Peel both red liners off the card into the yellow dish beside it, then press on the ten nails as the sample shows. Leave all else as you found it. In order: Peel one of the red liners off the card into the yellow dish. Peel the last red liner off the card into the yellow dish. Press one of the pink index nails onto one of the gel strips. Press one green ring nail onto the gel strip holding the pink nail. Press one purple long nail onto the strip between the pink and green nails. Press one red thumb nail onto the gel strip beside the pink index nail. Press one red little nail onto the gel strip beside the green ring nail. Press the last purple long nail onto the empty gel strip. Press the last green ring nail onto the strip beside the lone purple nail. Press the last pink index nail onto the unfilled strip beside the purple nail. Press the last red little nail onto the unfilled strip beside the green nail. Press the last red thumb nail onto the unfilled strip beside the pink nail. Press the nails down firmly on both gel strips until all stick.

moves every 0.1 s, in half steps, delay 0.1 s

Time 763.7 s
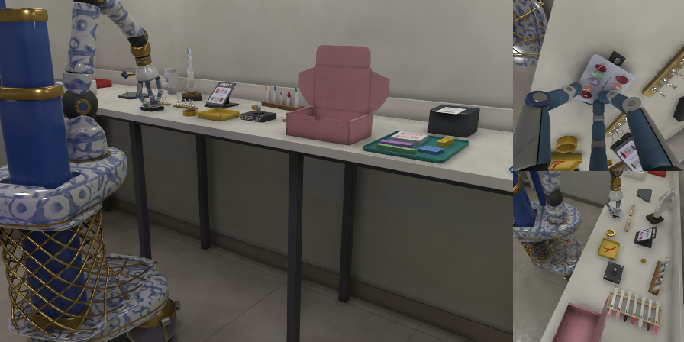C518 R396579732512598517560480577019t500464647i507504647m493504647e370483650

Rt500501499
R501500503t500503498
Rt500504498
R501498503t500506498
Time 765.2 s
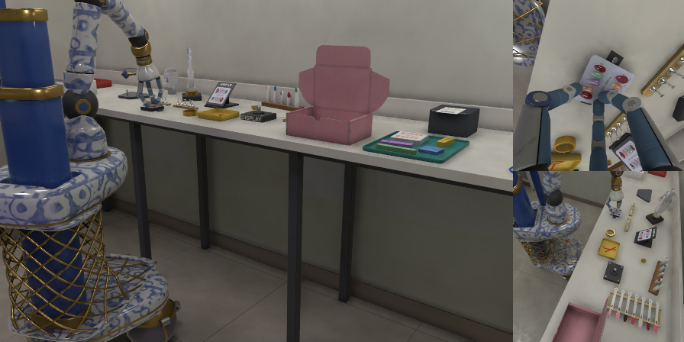C518 R396578733512598517560480577019t500464647i507504647m493504647e370483651

R500494500
R500494500
R500494500
hold
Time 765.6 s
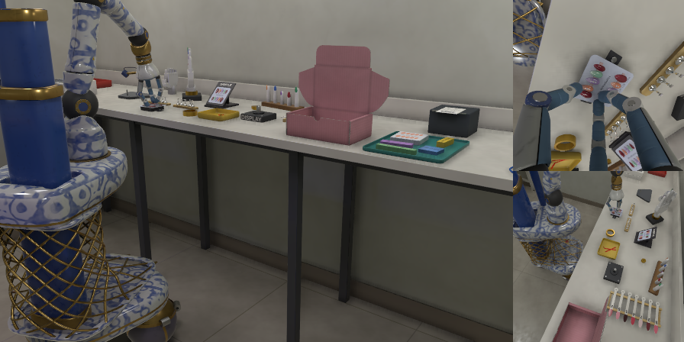C518 R396577733512598517560480577019t500464647i507504647m493504647e370483650

R500496500
R500498500
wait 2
R502502501
R503506504
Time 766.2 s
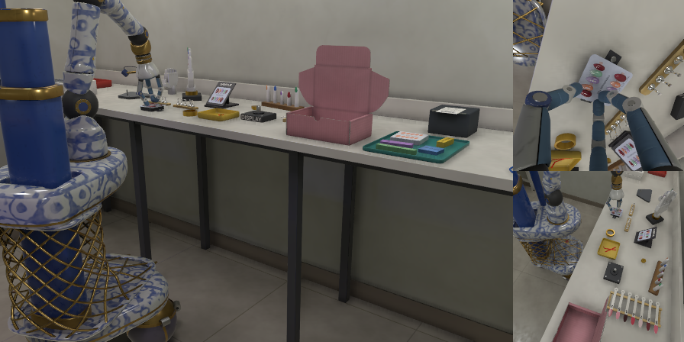C518 R396577733512598517560480577019t500464647i507504647m493504647e370483650

R503506504
R501504503
R502502501
R502502501
